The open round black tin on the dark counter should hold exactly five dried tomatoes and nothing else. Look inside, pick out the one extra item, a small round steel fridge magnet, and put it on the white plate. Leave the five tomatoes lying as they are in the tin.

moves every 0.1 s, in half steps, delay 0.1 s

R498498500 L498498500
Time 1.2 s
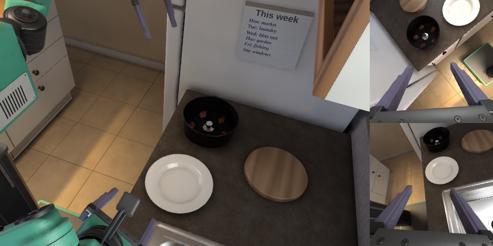C547 R485632319517565574582533452080e402605266 L490618453536590476421515440080e401587478

R505508520506500493500 L506510493498496500500
R520522552512502482500 L520530484496488499493
R533532578518502476500 L530544477496482501500
R536536589521504474500 L537550474496482501493
R535538593521504474500 L540552473494480499500
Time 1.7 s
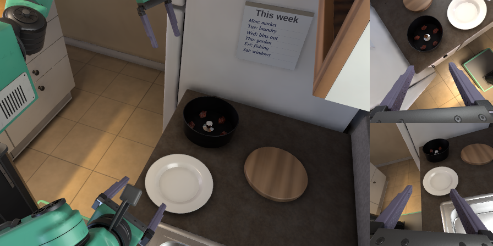C547 R491638333526553580585526455080e403611267 L497626449537590477428513432066e405588478

R533536592519506474500 L538552472494480499494
R531536592519506474500 L536552472494482499500
R529536591518508476500e526544529 L536550472495482497493
R529536591518508478500e529540534 L538550472495480497500
R529536593515510479500 L538552472494480499493
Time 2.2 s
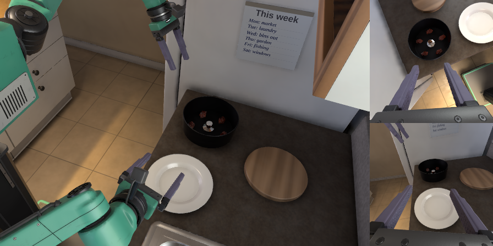C547 R499647356539534586587516454080e408621272 L506639442542588479440510420053e412589478

R531536594512510482500 L538552472494482499500
R529536591512510484500 L538552472494482499496
R527534591510512484500 L536552472496480499500
R527534591508514485500 L535552474497480497500
R529532593505516489500e565480563 L533550473495482497500
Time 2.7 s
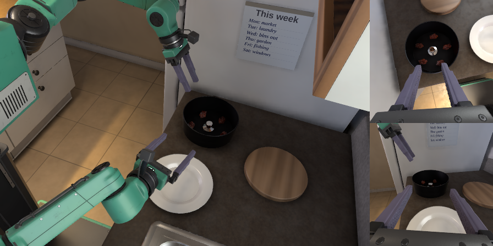C547 R508657381550518585585508448080e417632286 L517654435545588483455505411042e424595477

R531532594502516490500e579446575 L532548477495482497500
R533530584498516493500 L529546480494484499500
R533530574495518497500 L525542483494484499500
R530522565492518498500 L520536484497486497500
R526516556490516498500 L516530485497488497500
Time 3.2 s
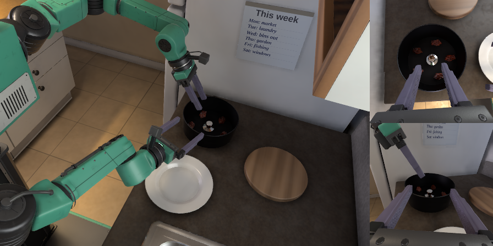C547 R517666406563515576576502436080e434622311 L527669429549586486471501404042e435605474

R518508537492510500500 L511520490499492498500
hold
hold
R497498497 L497496497500500500500
hold
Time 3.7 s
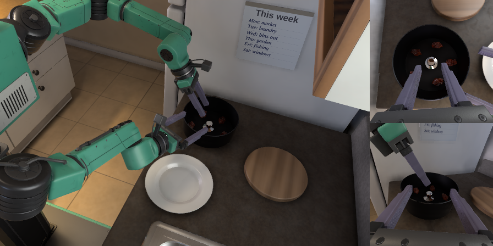C547 R520667411567518572574500432080e436619320 L528671428550585487474500403042e437607472

hold
hold
R496496499
R494494499 L494496499
hold
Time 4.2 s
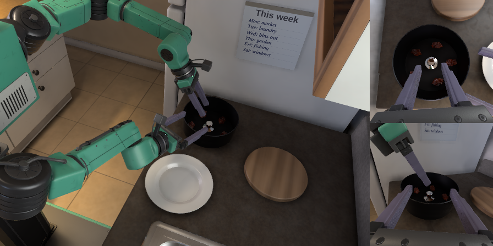C547 R519667411567518572574500432080e436619320 L528671428550585487474500403042e437607473

hold
hold
R498498500 L500502500
R506504510 L509524498
R514508520502500499500 L517546496
R516514520 L522554495
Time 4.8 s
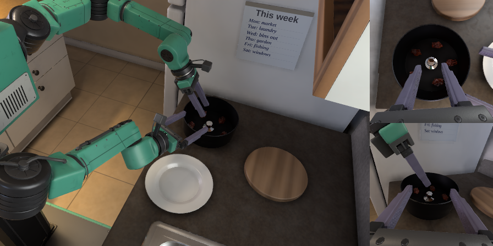C547 R521668413567518573574500432080e435622323 L530675428550586487474500403042e439609471

R513518515 L520550495
R504518507 L514540495
R498516501 L510532494
R496508499 L507522496
L505516497
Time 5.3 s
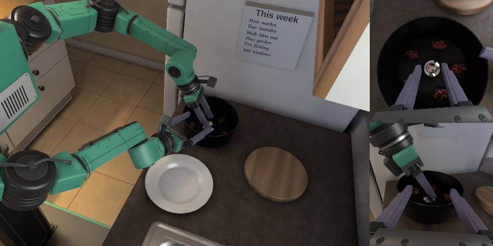C547 R523673416567517573574500432080e432629329 L535687427550586487474500403042e443615467

L502508499
hold
hold
L497496497500498500460
L497496497500498500460
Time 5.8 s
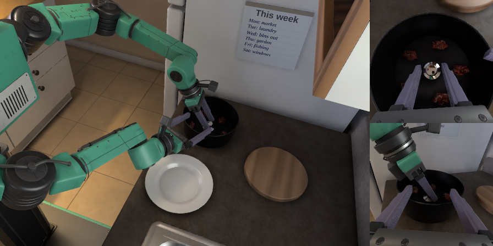C547 R524673416567517573574500432080e432630329 L536689427550585487475500403042e444616467

R495496497 L497498497500500500460
L496498499500500500470
hold
R496506499e497502512
R496514499e492512517 L496496499
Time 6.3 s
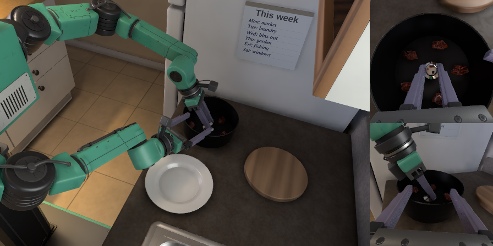C547 R524673416567517573574500432080e432630329 L536689427550586487475500403024e444616467

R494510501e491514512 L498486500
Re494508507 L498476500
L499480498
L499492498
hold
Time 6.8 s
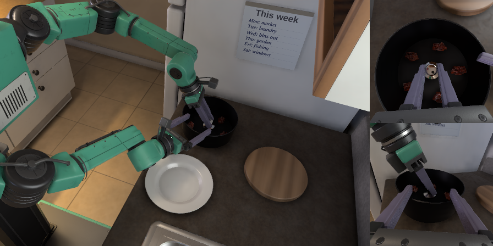C547 R524674416567516573574499432080e431631331 L535686427550586487475500403024e444615467

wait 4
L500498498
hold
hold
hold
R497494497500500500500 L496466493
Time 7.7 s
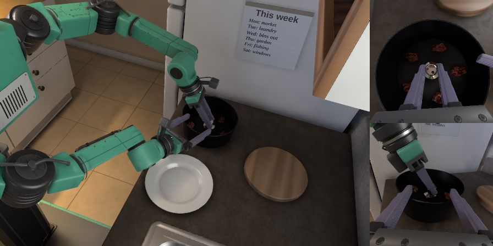C547 R524674416567516573574499432080e431631331 L536686427550586487475500403024e444615467

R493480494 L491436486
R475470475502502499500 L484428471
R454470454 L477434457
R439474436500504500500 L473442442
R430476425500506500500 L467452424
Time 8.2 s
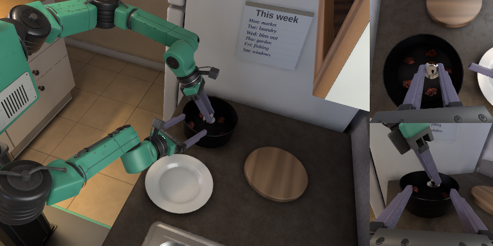C547 R516669408569515571572499431080e435622314 L532670418550585487475500403026e443611468

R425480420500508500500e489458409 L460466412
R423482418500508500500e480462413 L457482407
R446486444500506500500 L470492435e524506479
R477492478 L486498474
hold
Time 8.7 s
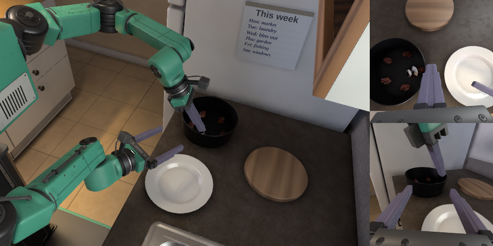C547 R502666391573515567568499426080e431614297 L524665400550585488475500403000e448612464

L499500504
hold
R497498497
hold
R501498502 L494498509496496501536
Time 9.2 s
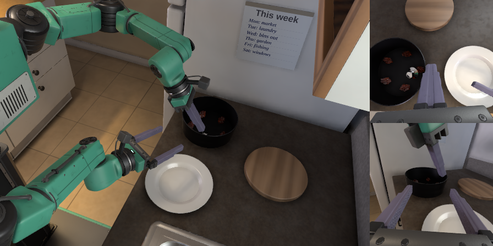C547 R502666392573515567568499427080e431614297 L525665401550586487475500403000e448612464

R511498515500498500500 L492502531486488505500
R518498527 L491508547480480507500
R523500532500496502500 L491510553475478508500
R528500536500496502500 L492514551475478508500
R532502539500494502500 L493518548475478508500
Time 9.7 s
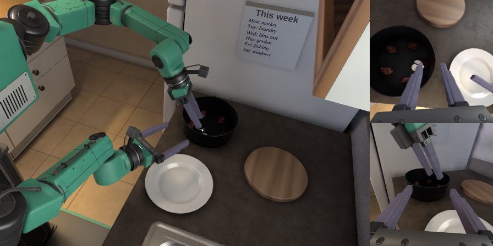C547 R508666399571516569570500428080e434616304 L523668412548586480492481402036e440608471

R532504539 L496524540478480507500
R532504537500496502500 L501530531480480507500
R529506534 L503532521482482506500
R527508531500498500500e504512550 L505534514484484506500
R524508528e500514549 L507534504486488505500
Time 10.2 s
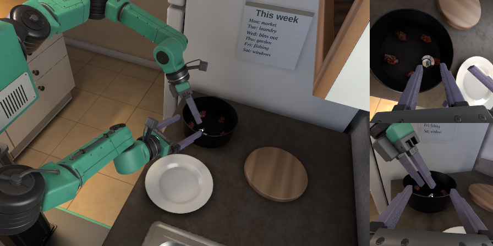C547 R516668408568517571572501431080e435619313 L523675420546584473509465407036e436606473

R519508525e497520545 L509536496491492502500
R516508520e494522540 L510536492
R513510515e492524535 L509532488
R510510511 L509524490
R506512508 L506518493
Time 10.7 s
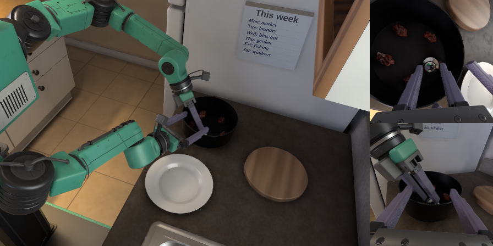C547 R521671414568517572573500431080e434624324 L527685419546584471515460409036e439611471

R501508504 L501512494500500500500
R498502501
hold
hold
L498496500500500500464
hold
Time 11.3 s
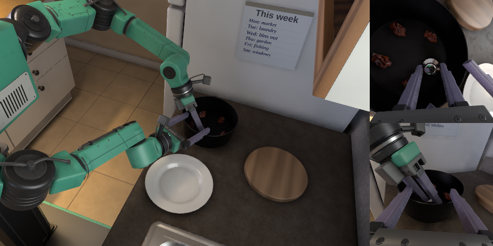C547 R522673416568517571572500431080e433628328 L528687418546584471515460409036e441613469

hold
hold
hold
hold
R497502497
R497512497
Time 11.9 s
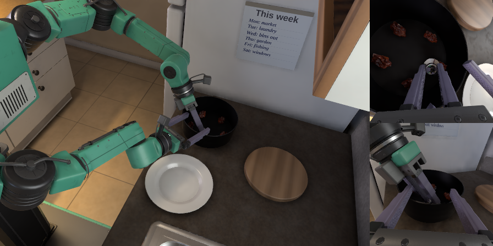C547 R522673416568517571572500431080e433628328 L528687418546584470515460410024e441613469

R496514499 L499492498
L499480498
R494506499500500502500 L498480500
L498488500
hold
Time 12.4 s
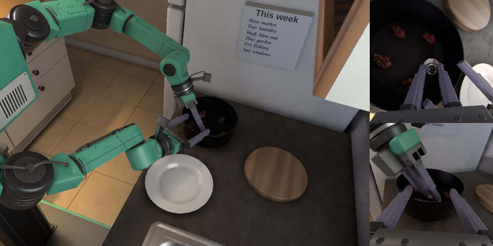C547 R523674416568516571572500431080e431630329 L528684418546584471515460409024e440612470

hold
hold
R497494497 L500470500
R491478494500500500500 L500438500
R460462480 L496416493504502501500
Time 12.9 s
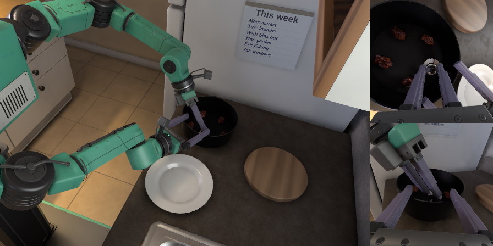C547 R522673415568517571572500431080e433628327 L528678418546584471515460410024e439610471

R422460467 L487408476509506504500
R398464469e513442423 L477414451517510508500
R392466488e506452450 L470432429520514509500
R398470506e503466472 L467462416522514510500
R405474518e501478486 L466488410522514510500
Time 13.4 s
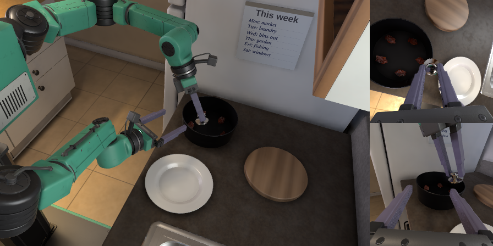C547 R501665410569516571572500431080e436616311 L524660407539589478509472404024e444609468

R419480521e501486494 L465512407522514510500
R434482519e502490500 L463528409522514511500
R460488511 L464542413520514511500
L466552418520512509500
R496496501 L471558431517510506500
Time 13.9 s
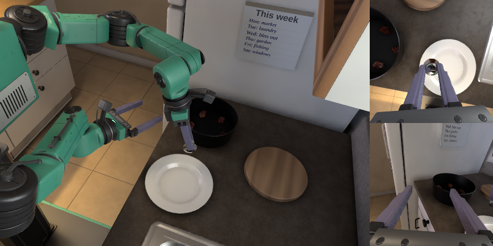C547 R485661414568517571572500431080e436612309 L514668381527596494497495400024e461617446

L478558445511508505500
L481558458
L485554468
L489546479
L493540488
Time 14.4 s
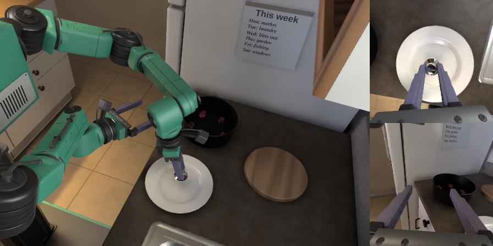C547 R485661414568516571572500431080e436612310 L510683371524597498494500400024e464623436

L496532493
L497522495
hold
hold
hold
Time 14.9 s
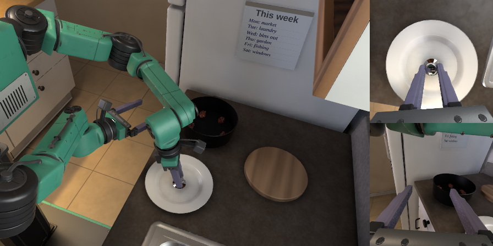C547 R485661414568516571572500431080e436612310 L510689370524597498494499400024e463625435

L498500500502500500516
hold
hold
hold
L496494499498500500520
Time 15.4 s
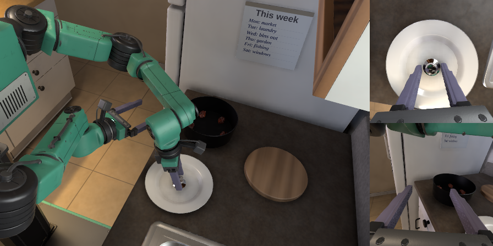C547 R485661414568516571572500431080e436612310 L510689370524597499494500400040e463625435

L494470499
L494444501500500500517
L492424500
L488418499500500500503
L485420501
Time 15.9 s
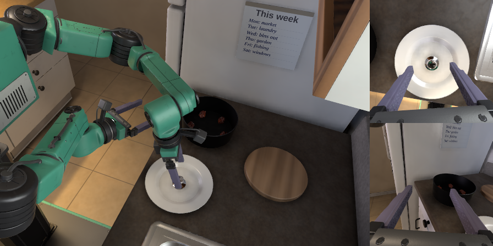C547 R485661414568516571572500431080e436612310 L509677370524597498494499400080e464621436

L485426501
L485434501502500500500
L485446501
L490468500
hold
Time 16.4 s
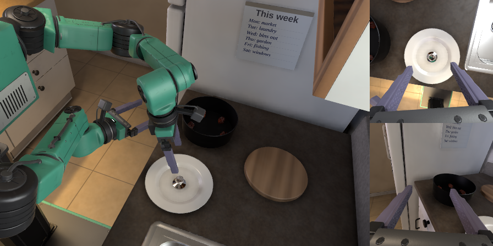C547 R485661414568516571572500431080e436612310 L506659370524597498494500400080e466615437

hold
hold
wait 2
L495498497
hold
hold
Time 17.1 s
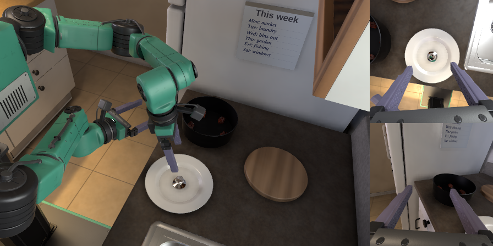C547 R485661414568516571572500431080e436612310 L506659370524597498494500400080e466615437

L498498500
hold
hold
hold
hold
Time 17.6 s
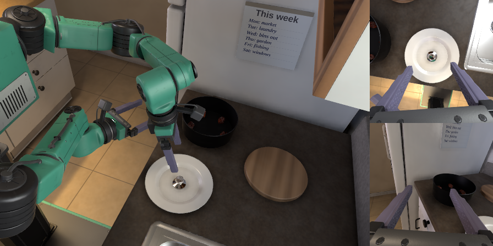C547 R485661414568516571572500431080e436612310 L506659370524597498494500400080e466615437

hold
hold
hold
hold
hold
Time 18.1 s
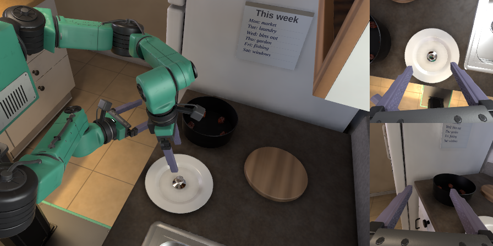C547 R485661414568516571572500431080e436612310 L506659370524597498494500400080e466615437

done
